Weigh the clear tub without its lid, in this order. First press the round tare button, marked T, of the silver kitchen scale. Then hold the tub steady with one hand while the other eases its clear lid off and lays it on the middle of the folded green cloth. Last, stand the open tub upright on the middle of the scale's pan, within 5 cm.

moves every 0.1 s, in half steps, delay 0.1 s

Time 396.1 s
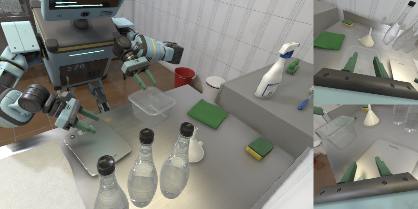C538 R456623376583554510510502401058e344631385 L505602413563547438430500429044e532592490

R553506518501464496500 L528538476488502490500e510484519
R552504516501466496510 L519530484494502495495e503482508
R551506517500466497500 L509526492e502488504
R551504517500464497509 L505520494498500499466e502494501
R551502517500464497500 L503512497e500496500
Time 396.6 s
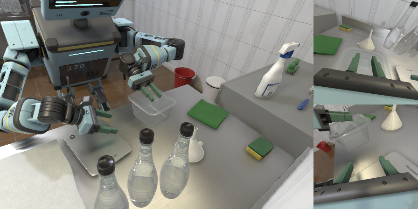C538 R469625381578552535539502408077e362630384 L512611408566536434429500429034e534588494

R551506517500466497509
R552504516500466497500
R548506515500466497505
R539502510500472497500
R528502508498482499500
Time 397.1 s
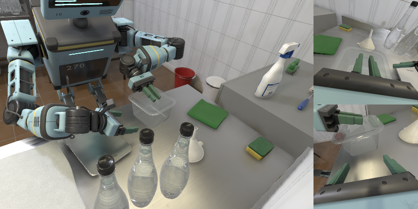C538 R484626387562549562570501429100e384623386 L512612407566535434429500429018e533587493

R515502505500490500500
hold
hold
hold
L498504499502510501500
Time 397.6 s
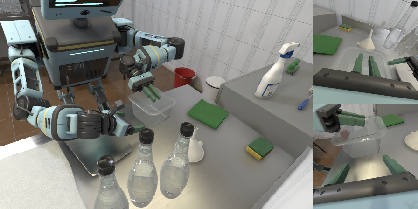C538 R488626389556548568577500436100e392619387 L512612407566535434429500429017e533587493

L494502498503522500500
L493500496503530500500
L493500496501536498500
L491498495500538500500
L490498497502536501500
